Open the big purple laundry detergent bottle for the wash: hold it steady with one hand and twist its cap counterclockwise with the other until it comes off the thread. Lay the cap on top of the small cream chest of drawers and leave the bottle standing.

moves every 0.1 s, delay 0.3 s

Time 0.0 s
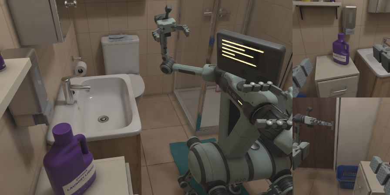C534 R528578486514507401402514487116e534653574 L568589375400507506504478597116e666655341

hold
R497503497 L495501500
R492508493501501500500 L488501500500501499500
R483517485502503500500 L475503499499502499500
R475526476503505500500 L460505497498503498500
R469531470503505500500 L451507497497504497500
R467533470503506500500 L449507497497504498496
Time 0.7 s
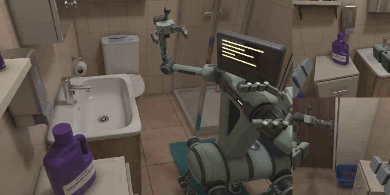C534 R524582483512509401402514489116e533655573 L563589375401508507505479598116e664652340

R468533470504506501500 L450507498498503498500
R468533470504506501500 L450507497498503498496
R467533470504507500500 L449507497497504497500
R467533470504507500500 L449506498497504497496
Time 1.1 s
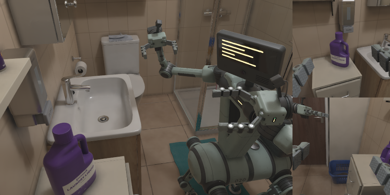C534 R511596470504514401401514498116e532660569 L541592374402513513510482598112e652644333

R468532470504507501500 L449507498497504497500
R468533469505507501500 L449507497497505498496
R467533469505508500500 L449507497497505498500
R467532470505508500500 L450507498497504497496e456492500
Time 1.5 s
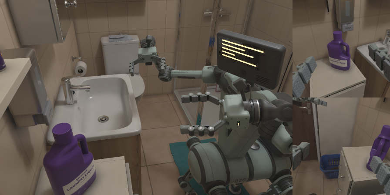C534 R496611456495520402401513508116e529663563 L518595373404518519516486598104e634638329

R468532470505508500500 L450507498497505497500
R468532469505509501500 L450506498496505497495
R468532468505510501500 L449508498496505496500
R468532469505510501500 L449508499496506496493
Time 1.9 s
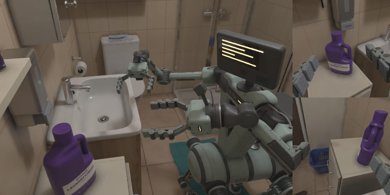C534 R482625443485527405403512519116e526665555 L496598372406524526524489597096e614635328

R468531469506510501500 L450508499496507496500
R468531468507511500500 L450508499495507495495
R468531468507512500500 L449508500494508495500
R468530468507513501500 L450509501494509494500
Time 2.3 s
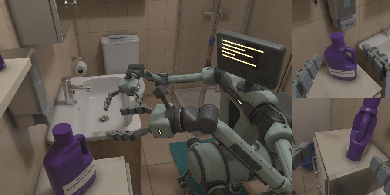C534 R466641427470536412407508535116e522665545 L471602372412533534534494594082e593634332

R471528469507512501500 L455509502493510493500
R475525472507511501500 L462509504493511492500
R481518479505509501500 L474507505494510494500
R488511485 L486504504495507496500
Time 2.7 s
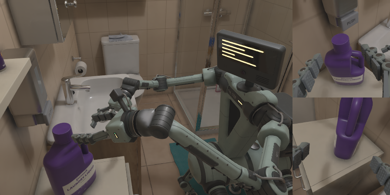C534 R455653414457544421413503549116e518663530 L452606372421544542546497589081e570628345

R494504492 L495501501497503498500
R498501498
L500499500
R500500500
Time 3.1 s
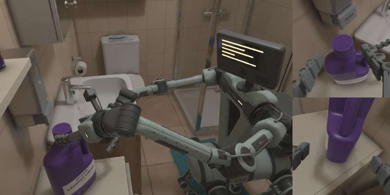C534 R449659407451547427417500556116e518662521 L444609374430553548556500583081e559622357

hold
hold
R497502496 L498503503
R494505491 L494506506500500500496
R491508485 L489510509
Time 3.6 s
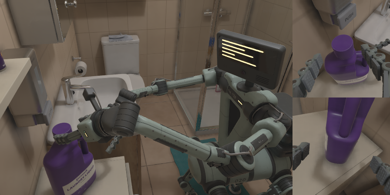C534 R449659407451547427417500556116e518662521 L444609374429553547555500583081e559622356

R488509481 L487512510500500500495
R487510479 L485513511
R487509479 L484513511
R488508482 L486511510
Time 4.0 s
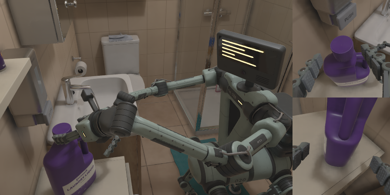C534 R445662401451547427417500556116e518661514 L440612377429553547555500583076e557623358

R490506485500500501486 L488509508499500500489
R492504489 L492506505
R495503493500500500500 L495504503500500500500
L498502501
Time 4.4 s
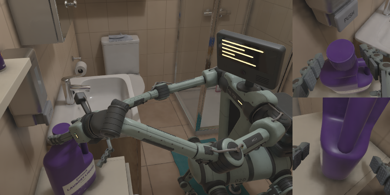C534 R440666394451547427417500556116e519659504 L435617381429553547555500583074e552624363

hold
hold
R500500500500500500480 L500500499500500500483
L500500499
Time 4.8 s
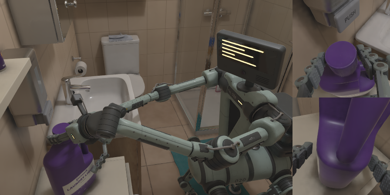C534 R439667391451547427417500555102e519658502 L433619383430553547556500583065e552624364

hold
hold
hold
hold
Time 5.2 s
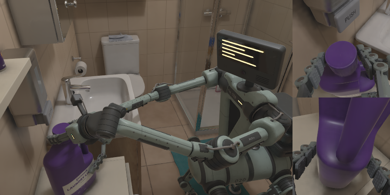C534 R439667391451547427417500555089e519658501 L433619382429553547556500583065e552624365

R500500500500500500490
hold
hold
hold
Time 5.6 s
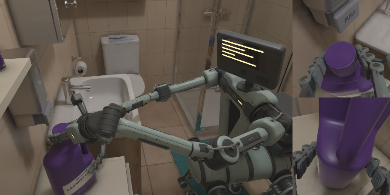C534 R439667391451547427417500555089e519658501 L433618383430553547556500583056e552624364

hold
hold
L499500500500494500500
L499500500500487500500
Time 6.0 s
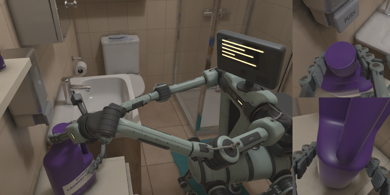C534 R439667391451547427417500555089e519658501 L433618383430553547556500583056e552624364

L499500499500475500500
L499500499500465500500
L500501499500460500500
L499501500500460500500
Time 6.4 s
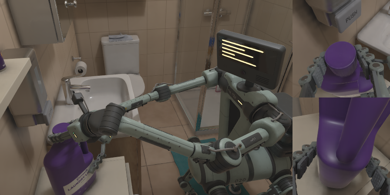C534 R439667391453547425415500553089e519658502 L433618383425553539546500589056e556625359

L499501500500461500500
L499501500500461500500
L499500500500461500500e474479547
L499500499500462500514
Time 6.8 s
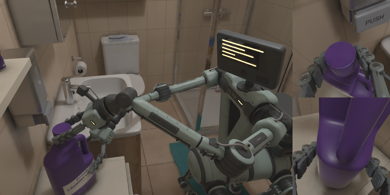C534 R439667391451547427417500556089e519658502 L433618383416553491490500599056e556618361

L500500499500470501500
L500500499500481501500
L500500499500495500500
L500500501500509500500
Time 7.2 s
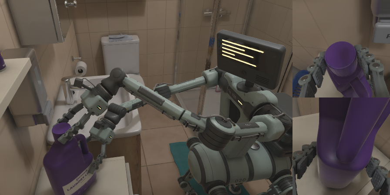C534 R439667391451547426417500555089e519658501 L433618383434553448438501579056e546611382

L500500500500523500500
L500501499500533500500
L500501500501538500500
L500500501501540499500
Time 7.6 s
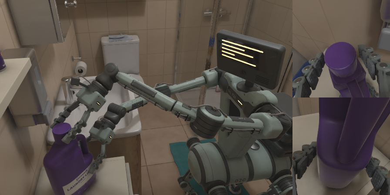C534 R439667391451547426417500555089e519658502 L433618383430553451443501582070e548612377

L500499501500540499500
L501499500500539500500
L500499499501538501500
L499499499501537501477
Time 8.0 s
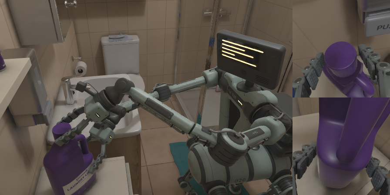C534 R439667391451547426417500555089e519658502 L433619383416554491490501599070e558619359

L500500501500530500500
L500500502500520501500
L500499501500505501500
L500500500499492500500
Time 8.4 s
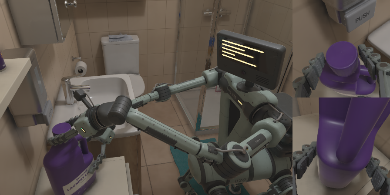C534 R439667391451547427417500555089e519658502 L433618382424554537544500590070e554624361

L500500499499479500500
L500500499500469500500
L500501500500464500500
L500501500500462500500
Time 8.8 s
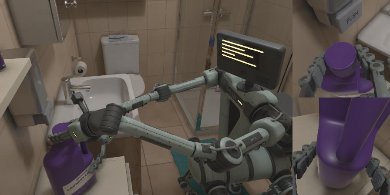C534 R439667391451547426417500555089e519658502 L433618383425553538545500589056e556624359

L500501500500462500500
L499501500500462500500
L499500500500461500500
L499500499500461500514
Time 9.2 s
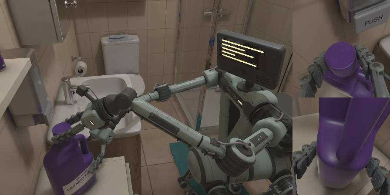C534 R439667391451547426417500555089e519659502 L433618383416553493492500600056e557617360

L500500499499468500500
L501500500499479500500
L501500499500493501500
L500500500500506501500
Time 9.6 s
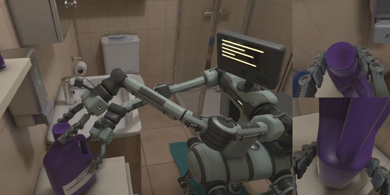C534 R439667391451547427417500556089e519658501 L433618383433553449440500580056e546610382

L500501499500520500500
L500502500500532499500
L500501499500537499500
L500500501501539499500
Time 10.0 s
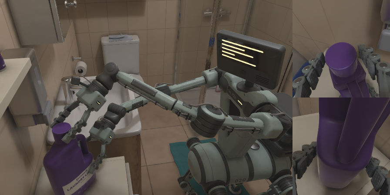C534 R439667391451547426417500555089e519658502 L433618383431553450441500581070e548611378

L500499502501540500500
L500499500501540500500
L500499499500539500500
L499499499500537501477
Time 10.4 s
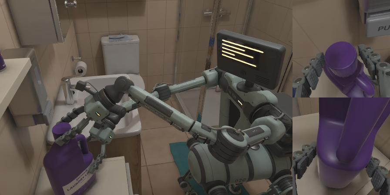C534 R439667391451547426417500555089e519658502 L433618383417554488487501599070e558618359

L499499500501531501500
L500500501500522501500
L500500502499512501500
L500500500499504500500
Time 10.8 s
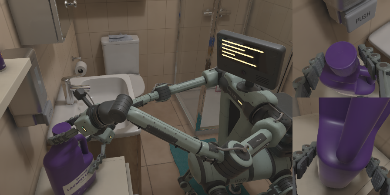C534 R439667391451547427417500555089e519658502 L433618382423554535542500591070e555623361

hold
L500499500
hold
hold
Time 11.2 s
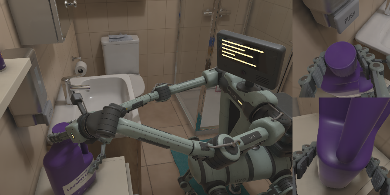C534 R439667391451547427417500555089e519658502 L433618383430553547556500583056e552622365

hold
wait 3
L500498500500494500500
L500498499500486500500
L501498499500476500500
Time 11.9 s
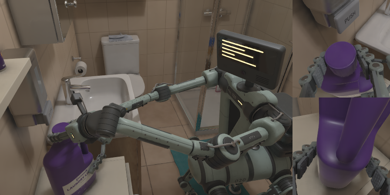C534 R438667391451547426417500555089e519658502 L433618383429553546555500584056e552622365

L501499499500469500500
L501499500499465500500
L501499500500464500500
L500499500500463500500
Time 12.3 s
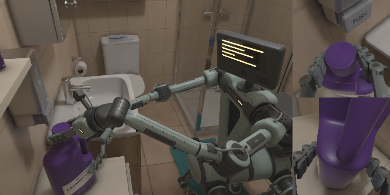C534 R439667391451547426417500555089e519658502 L433618383417553516518500598056e559622357

L500499500500462500500
L500499500500461500500
L500498499500461500514
L500498499500469500500
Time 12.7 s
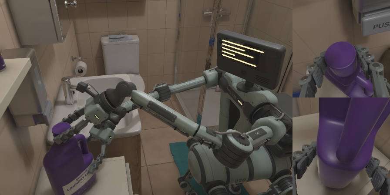C534 R439667391451547426417500556089e519659502 L433618383419553474470500595056e555613365

L501498500500480501500
L502498499500494501500
L501500500500507500500
L500502499500521499500
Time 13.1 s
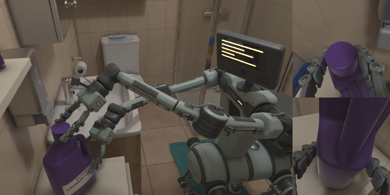C534 R439667391451547426417500555089e519658502 L433617383439553441430500572064e545609385

L499502500500533499500
L500502500500538499500
L500502500501539499500
L500501501501540500500
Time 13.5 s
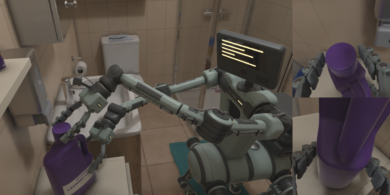C534 R439667391451547426417500555089e519658502 L433617383425553460454501589070e551611371

L500500500501540500500
L499499499500538500500
L499499499500537500477
L500500501501530501500
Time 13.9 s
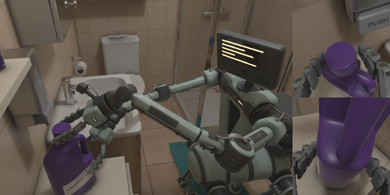C534 R439667391451547426417500555089e519658502 L433618383416554509511500599070e559620357

L500501501500521501500
L500500501499507501500
L500500501500494500500
L500500499499480500500
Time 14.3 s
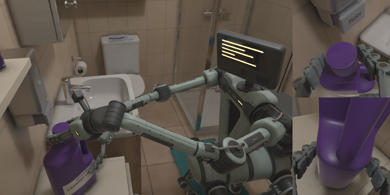C534 R439667391451547426417500555089e519658502 L433617382428553545553500585067e553622363

L500501499499469500500
L500501499500465500500
L500501500500464499500
L500501500500463499500
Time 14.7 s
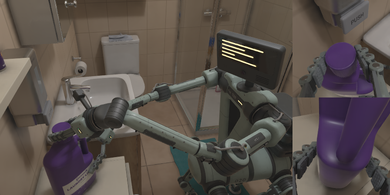C534 R439667391451547426417500555089e519658502 L433617383419553524529500596055e558622357

L500501500500462500500
L499501500500461500500
L499501499500461500500
L500500500500467500500
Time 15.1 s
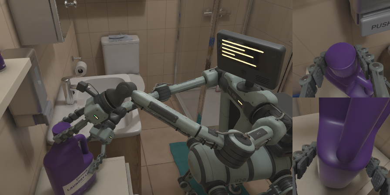C534 R439667391451547426417500555089e519659502 L433617383418553478474500597055e556613363

L500499500500476500500
L500497500500487500500
L501495500500495500500
L501496499
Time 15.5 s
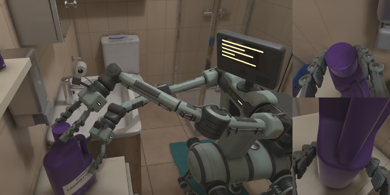C534 R439667391451547427417500555089e519658501 L433617383438553442432500573055e546608385

L500498500
hold
hold
hold
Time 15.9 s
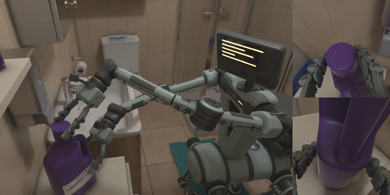C534 R439667391451547427417500555089e519658501 L433615383441553439429500570055e545607389

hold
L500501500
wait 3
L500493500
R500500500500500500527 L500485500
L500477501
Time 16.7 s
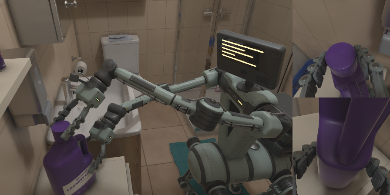C534 R439667391451547427417500555089e519658502 L433616383441553439429500570055e545607388

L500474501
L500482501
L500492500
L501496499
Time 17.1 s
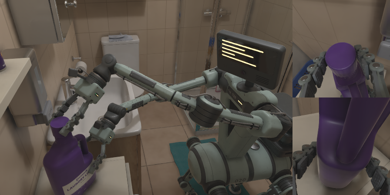C534 R439667391451547427417500555089e519658501 L433608383441553440429500570057e545604394

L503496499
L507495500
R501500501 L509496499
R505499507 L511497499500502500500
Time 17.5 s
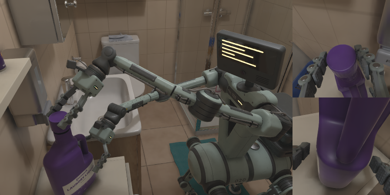C534 R439667391451547427417500555116e519658502 L433604383441553440429500570057e545603395

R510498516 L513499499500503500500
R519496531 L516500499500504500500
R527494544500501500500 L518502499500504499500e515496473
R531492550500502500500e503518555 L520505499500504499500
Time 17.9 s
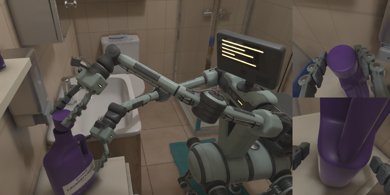C534 R440666394451547427417500555116e518660507 L438603382439552440430500572056e548601387

R531490551501504499500e506513551 L521508499501504499500
R528490552501504498500e507506550 L520512498501505500500
R527490552501504499500 L521515499501505500500
R526491553501504499500 L520519499500504499500
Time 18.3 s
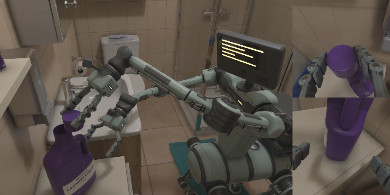C534 R452663412449546428418499558116e519667530 L446604382436552444435501576055e555601374

R525490554501504499500 L519523498500504499500
R523491555501504498500 L517528498500505499500
R522491555501503499500 L516532499501505499500
R522492555501503499500 L513535500501504499500
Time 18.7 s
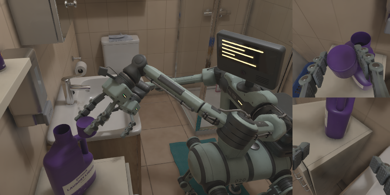C534 R464659436444547432423500564116e525668551 L455611381432552449440500580055e562605361

R521493556501503499500 L510537500500504499500e512514482
R520493556501503499500 L508540499500505500500
R520494555501502499500 L506542500500505500500
R518495550501502499500 L504546500500504499500
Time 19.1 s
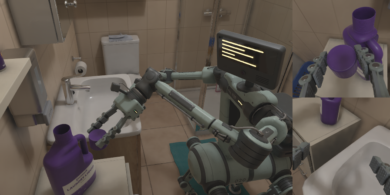C534 R474655460441548436426500568116e536666573 L462626381428553454446500584055e568612352

R514496544501502499500 L502548500500504499500
R510497531 L501549499500503500500e503519492
R506498519500501500500 L501550500e501516495
R502499509e511492509 L500549500
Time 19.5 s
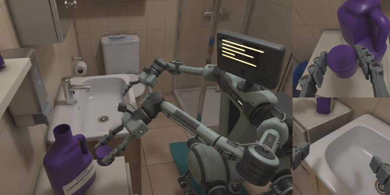C534 R482652483439549438429499570116e553660591 L464645381426553459452501588055e571621346

L500547500
L500536500
L500522500
L500509500
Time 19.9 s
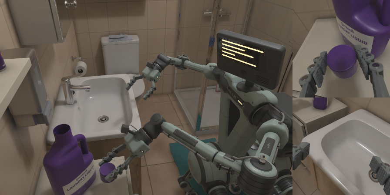C534 R485652490438549439430500571116e559656596 L464666381425552461454500589055e570629345

hold
hold
hold
hold
